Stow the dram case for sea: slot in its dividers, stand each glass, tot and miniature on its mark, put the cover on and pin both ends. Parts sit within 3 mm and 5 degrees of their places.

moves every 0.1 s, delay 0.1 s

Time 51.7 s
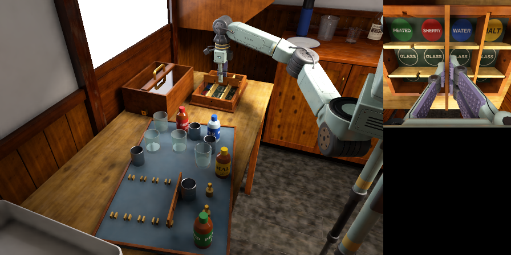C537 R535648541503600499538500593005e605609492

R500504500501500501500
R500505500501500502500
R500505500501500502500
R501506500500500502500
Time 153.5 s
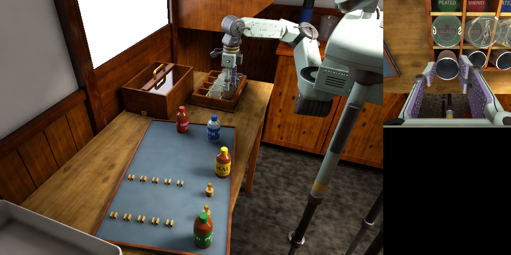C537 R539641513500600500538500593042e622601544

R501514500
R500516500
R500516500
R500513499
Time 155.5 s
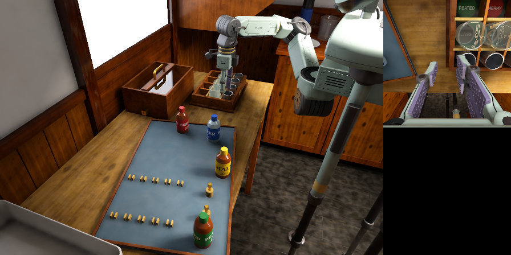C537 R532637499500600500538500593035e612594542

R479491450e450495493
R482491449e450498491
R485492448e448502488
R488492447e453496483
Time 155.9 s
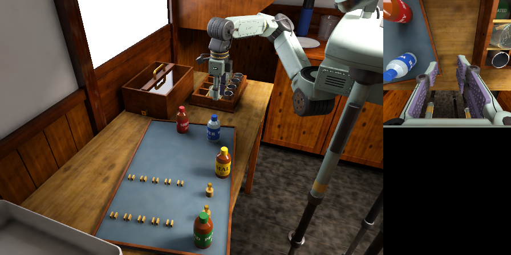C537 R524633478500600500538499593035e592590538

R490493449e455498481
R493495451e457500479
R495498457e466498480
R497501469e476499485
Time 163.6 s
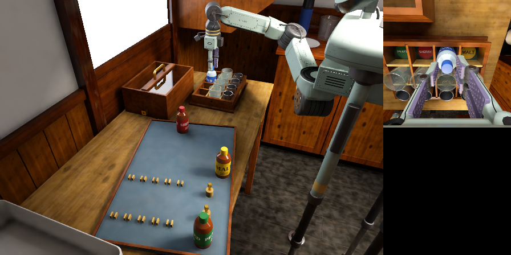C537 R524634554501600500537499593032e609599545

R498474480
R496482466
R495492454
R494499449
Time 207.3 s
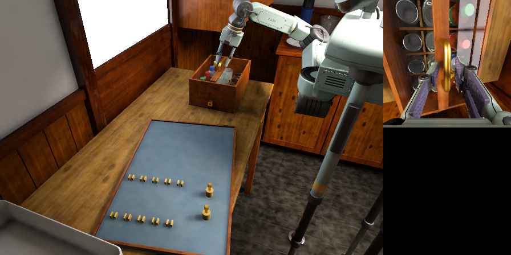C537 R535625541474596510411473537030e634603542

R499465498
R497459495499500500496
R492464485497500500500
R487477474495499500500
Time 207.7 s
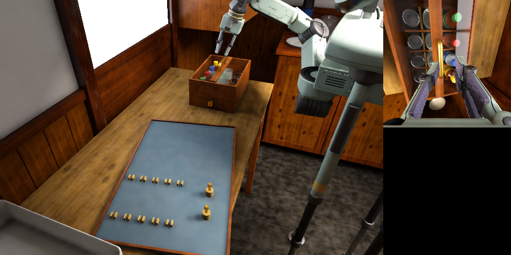C537 R534610539474596508411473537026e630595540

R482491464494499500500
R480501458492499501500
R479508453491499501500
R479511452491499501500
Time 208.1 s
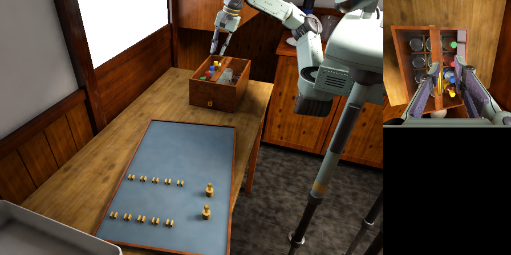C537 R525608521473596497411477539026e620591540

R480513449491499501500
R481513449491499501500
R482514448490498502500e471514507
R484514450490498502500e471518508
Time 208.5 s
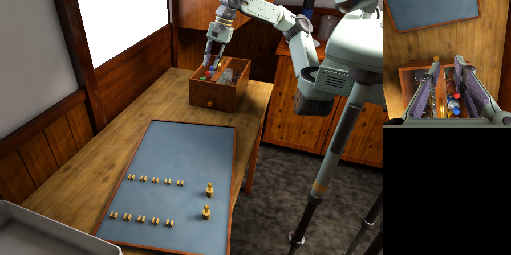C537 R518613502473595486410480540026e612591541

R486515449490499502500e473513504
R487514449491499501500
R488513448491499501500
R489514447490499501500
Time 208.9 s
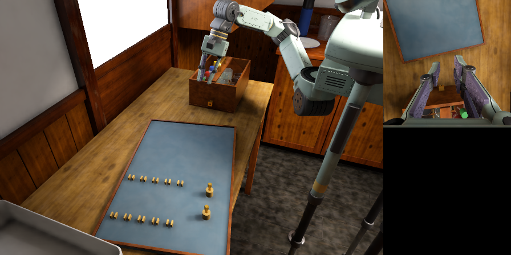C537 R512619480471592473410484540026e601596543

R492514447490499502500
R493514446490498502500
R494513448491498502500
R495513448491499501500
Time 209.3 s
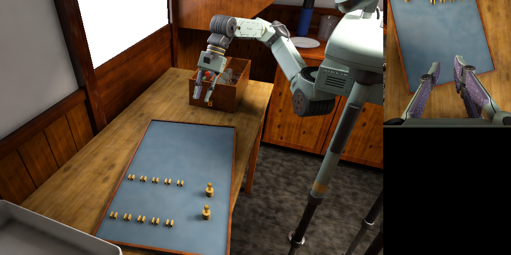C537 R508625457471587460409488540026e590598542

R497513447490499501500
R498514445490499502500
R499514446490499502500
R501513448491499501500
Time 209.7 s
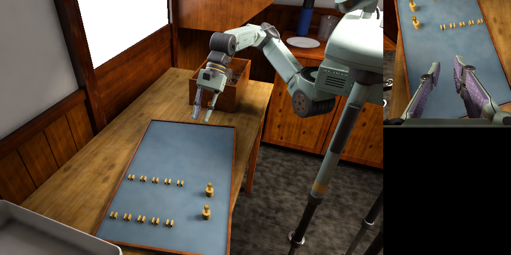C537 R507631434470580449409492541026e579598538

R503513447491499501500
R503513447491499502500e467508485
R505512448491499502500e466511484
R506513447490498502500e468503479
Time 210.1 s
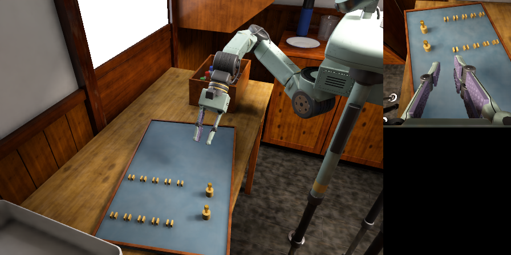C537 R508636411470573438408496540026e566599532

R507513448491499502500e468503477
R508512451492499501500e466510476
R507510461493499501500e473509479
R504507472495499501500
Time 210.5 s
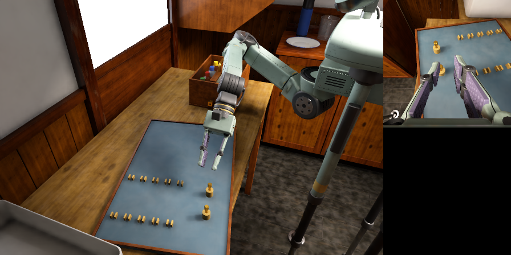C537 R512642390471564429408500538026e551601522

R502503486497500501500
hold
hold
hold
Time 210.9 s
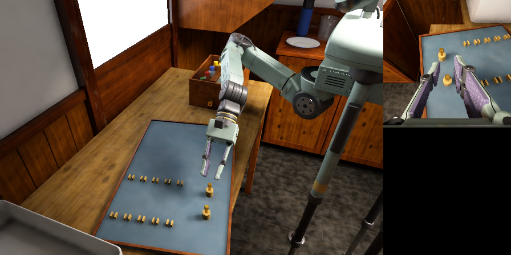C537 R512643384470561427407500538026e546602518

R499500500
hold
R499501500
R498501500
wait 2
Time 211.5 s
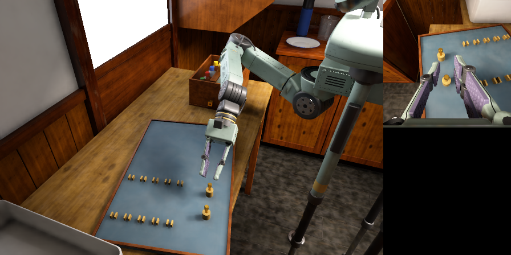C537 R512643384470561427407500538026e546602518

hold
R501505500
R501511500
R501518500
R501521500
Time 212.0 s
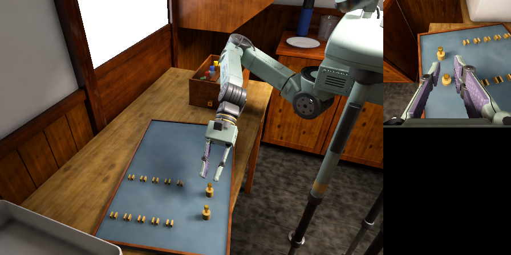C537 R512645384470561427407500538026e546603518

R501518500
R500511500
R499505500
R500502500
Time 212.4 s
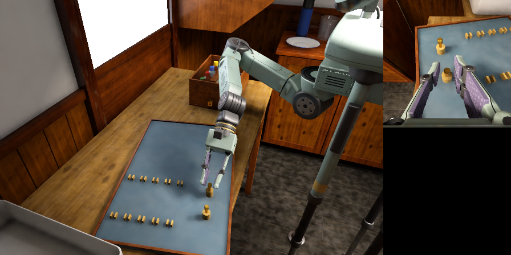C537 R512652384470561427407500538026e545607518

hold
R500500500500500500481
hold
hold
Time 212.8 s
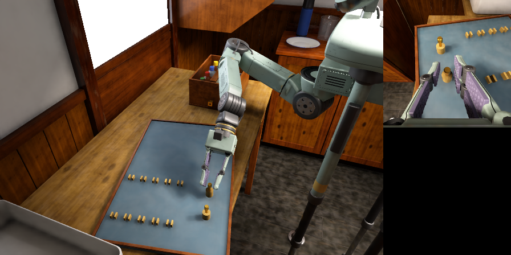C537 R512653384470561427407500538025e544607518

hold
hold
hold
R500500500500500500495
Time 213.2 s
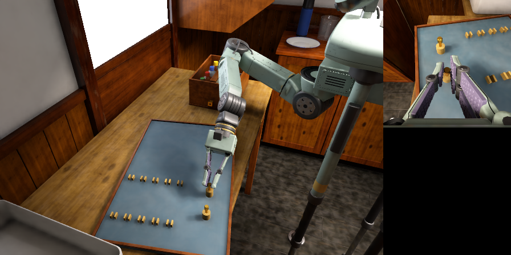C537 R512653384470561427407500538011e544607518

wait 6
R501500501
hold
hold
R500492500
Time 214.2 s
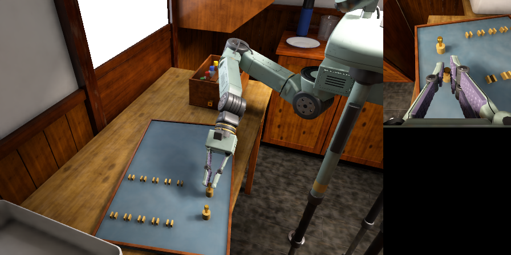C537 R512653384470561427407500538011e545607518

R500483500
R500471502501500500500
R500464506503501499500
R500470516507501498500
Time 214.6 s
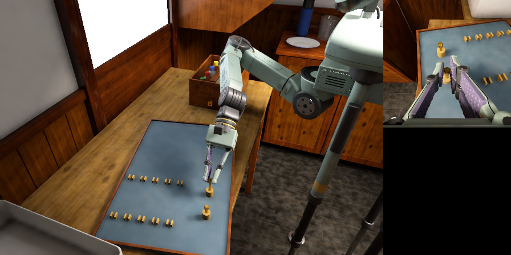C537 R512644385470562428408500538011e547601518

R500483526511501497500e508498506
R500497535515501496500e507503508
R499505541518502495500
R500508543519502494500e510491505
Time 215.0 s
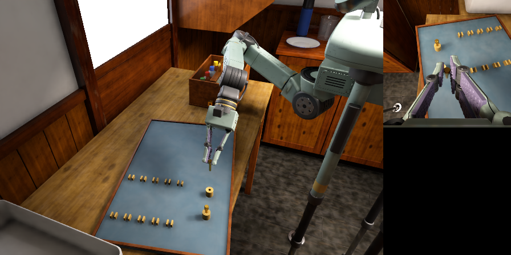C537 R512638395472573438408498540011e550600521

R500509542519502494500e503500503
R499510543519502494500e503498502
R499510544520502494500e501498501
R500509544520502495500e500500500
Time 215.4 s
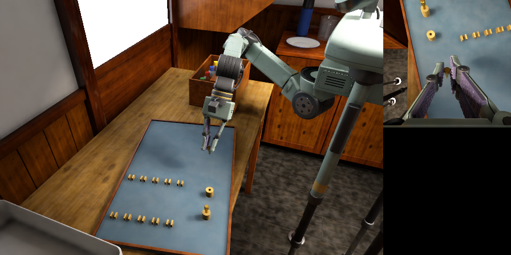C537 R512641413477589461409495541011e554598523

R499509543519502495500e501497499
R499509543519502495500e499500499
R499509543520502495500e498500498
R499509543520502495500e501494497
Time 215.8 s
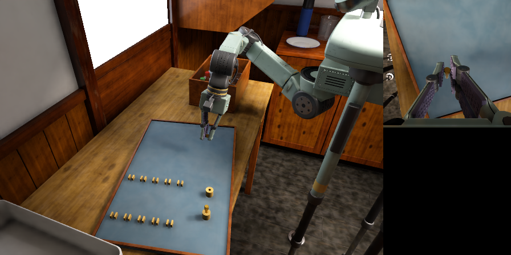C537 R513645432484598487409491541011e554598523

R499508544520503495500
R500508545520503495500
R499509545520502495500
R499508545519502494500
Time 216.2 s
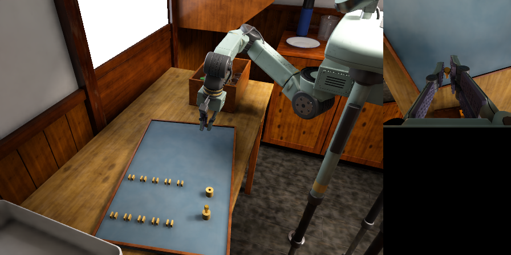C537 R513648452492598518410485541011e557593522

R499508544519502495500
R500507542519502495500
R500508543520502495500
R499508541519502496500
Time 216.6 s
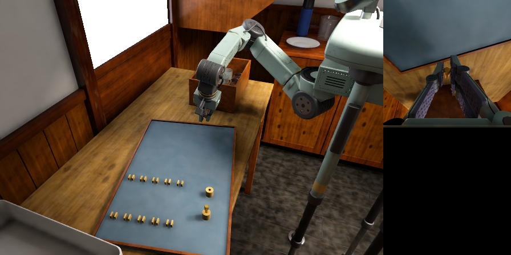C537 R513651469500591541410483539011e558590522

R499510538517502496500
R500512529512501497500
R501514520508500498500
R502511512
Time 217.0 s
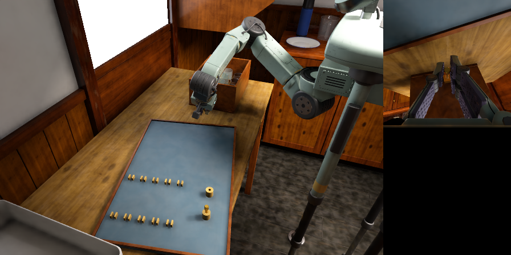C537 R513655484507579561410479537011e558588520

R502506506
hold
hold
hold
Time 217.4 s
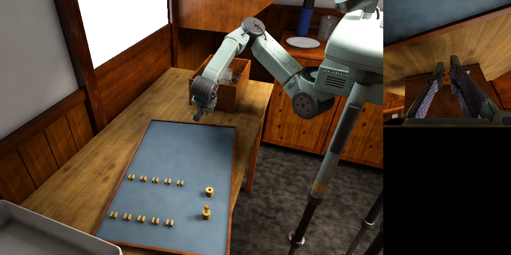C537 R513658488507577563409479536011e558589521

R501500501
R502500503500501500500
R503500505
R503500505
R502500505
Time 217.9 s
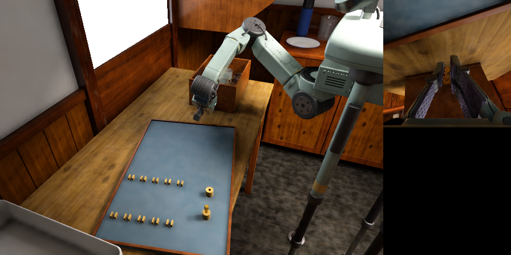C537 R514658489508577563410479537011e560589522

R502500505
R502500506
R502500506
R502500505
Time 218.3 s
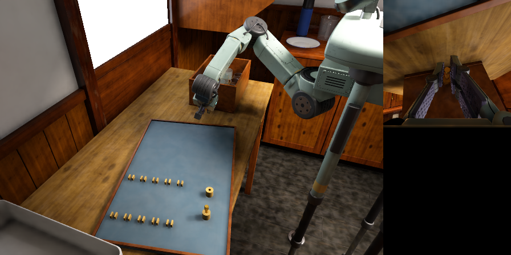C537 R515658491508577563410479537011e561588523

R502500505
R503500506
R503500506
R502500505
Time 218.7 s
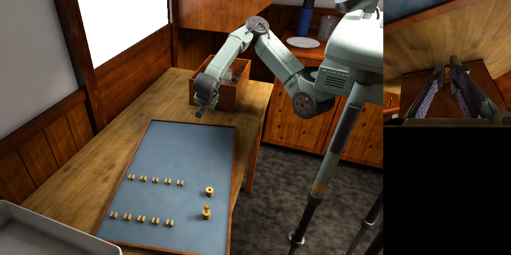C537 R516658493508577563410479537011e564588525

R502500505
R502500505
hold
hold
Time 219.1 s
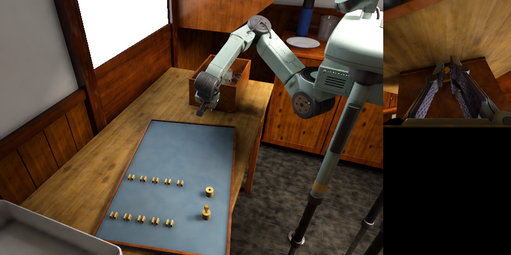C537 R517658496508577563410479537011e566588526

hold
R500500500501500500510
R500500500500500500508
R500500500500500500500
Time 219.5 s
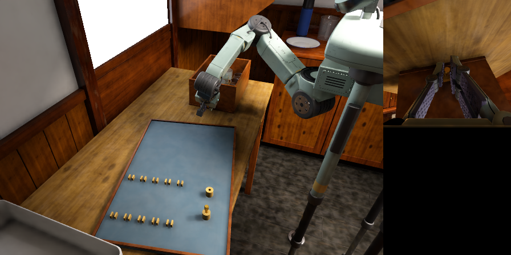C537 R517658496508577564410479537013e566588526

hold
R499499496499500500500
R496497489496499501500
R494496487494498503500
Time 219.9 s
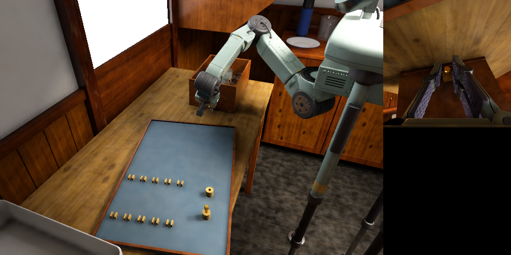C537 R517658494508578562410479537019e565588526

R493496492494499503500
R492497499494499503500
R492498503493498502500
R495498506495499502500
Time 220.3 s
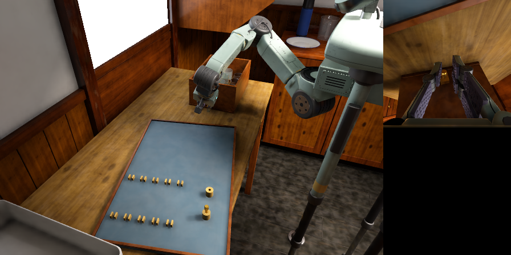C537 R513656492503583555410479537019e567589527

R500499507
R503500507
R503500507
R502500507
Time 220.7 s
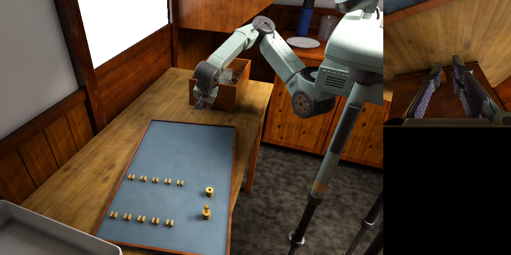C537 R514656495501585552410479537019e571590530

R502500506499500500500
R502500505
hold
hold
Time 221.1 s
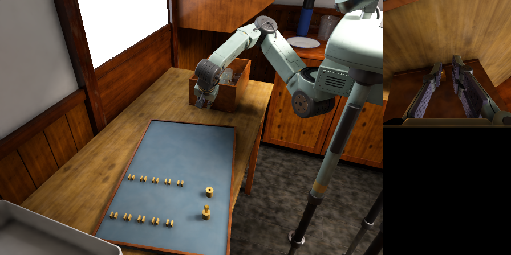C537 R514656497501586552410479537019e573590532

hold
R499500497
R498500495
R498500493
R498499493
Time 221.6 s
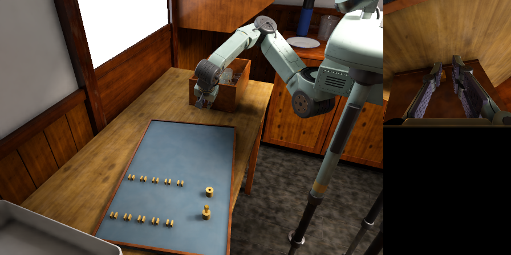C537 R514656496501586552410479537019e572590531

R498493493
R499486492498501501507
R500484481495504502500
R500486469492508504500e490499494
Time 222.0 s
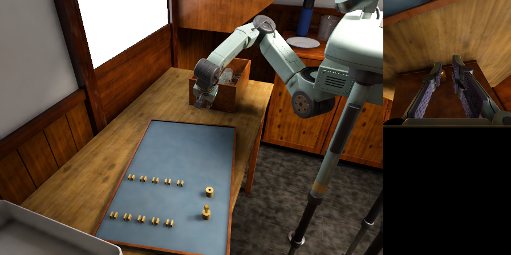C537 R513653493501586551410479538019e571589530

R500491458490510505500
R500496453488511505500
R500499448487512505500
R500499448487512506500
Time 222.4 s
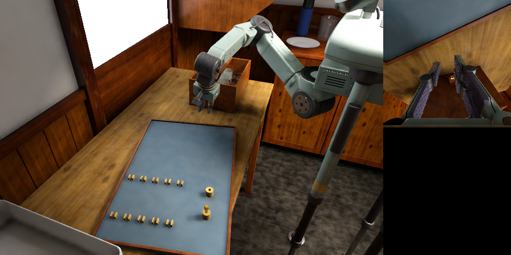C537 R513649476501592538418479553026e565588526

R500499448487512506500e479511491
R500498450487512507500e476518491
R499499449488512508500e479512489
R499499450489512509500e479510486
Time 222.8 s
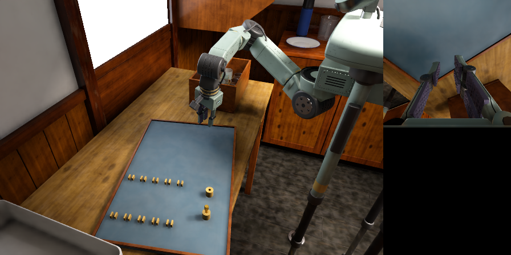C537 R513648454498598521430484570026e556592522

R500498448489512510500e476512484
R499498450490511510500e479505481
R499498449490512510500e478505478
R499498449490512511500e476508475
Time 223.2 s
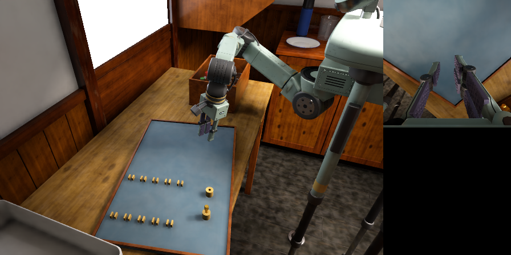C537 R513647430484599506448486584026e545595512

R499498449490512511500e477505472
R499498450491512511500e476507467
R499497449492512512500e478502461
R499498450493511512500e479502457
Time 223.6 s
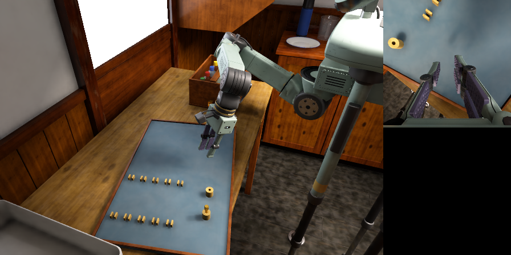C537 R512646411471596498464491593026e537597502

R499497451494511513500e480501452
R499497451495512514500e485494447
R499498450495512514500
R499498450495512514500
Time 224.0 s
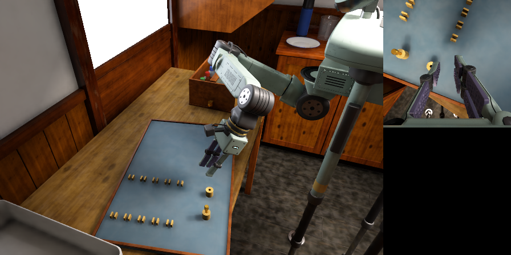C537 R512645386451587497484494599026e528595474

R499498453496511513500
R499498457496510512500
R499500467497508509500
R500502480498505506500
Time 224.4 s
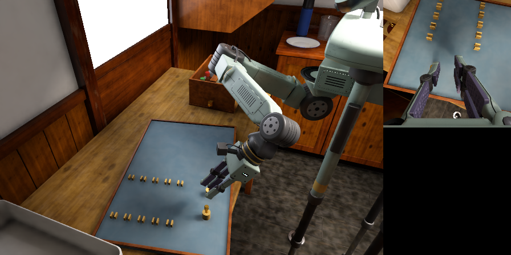C537 R511645369437578501499498600026e528592456

R499502492
hold
hold
hold
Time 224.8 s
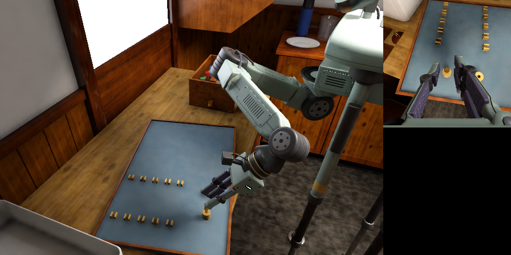C537 R511645363433574503504500600026e529591449

R501505500
R501511500
R500517500500501500500
R500520500
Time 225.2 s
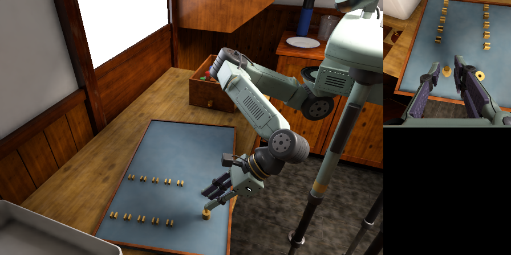C537 R511647363433574502503500600026e528592449

R500518500
R500512500
R500506500
hold
